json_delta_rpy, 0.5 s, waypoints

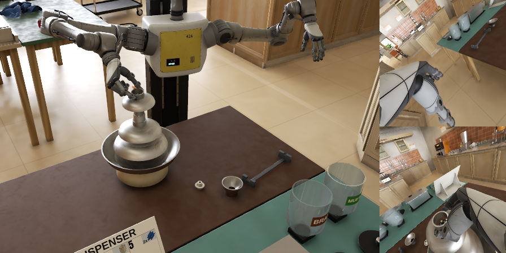R 655 -354 367, 46 64 -62, 76 -64 -9, 26, tips 14 20 134, 17 75 136, 7 48 68, -11 47 60. L 386 575 293, 0 0 -100, -100 0 0, 104, tips 9 10 133, 25 -112 135, 7 -113 135, -11 -113 131. Base. Camera 1855 -613 1022, -78 30 -55, 35 94 2

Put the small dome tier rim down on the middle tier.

{"right": {"position": {"x": 2.1, "y": -2.1, "z": -11.7}, "rotation": {"roll": 3.8, "pitch": 4.1, "yaw": 0.2}, "grip": 0.10, "thumb": {"thumb_x": 4.0, "thumb_y": 29.0, "thumb_z": -7.0}, "index": {"index_x": 2.9, "index_y": -27.7, "index_z": -8.7}, "middle": {"middle_x": 0.0, "middle_y": 0.0, "middle_z": -0.1}, "ring": {"ring_x": 0.0, "ring_y": -0.8, "ring_z": 0.7}}, "left": {"position": {"x": -0.1, "y": -0.2, "z": 0.1}}, "base": {"forward": -0.1, "left": 0.0, "turn_left": 0.0}}
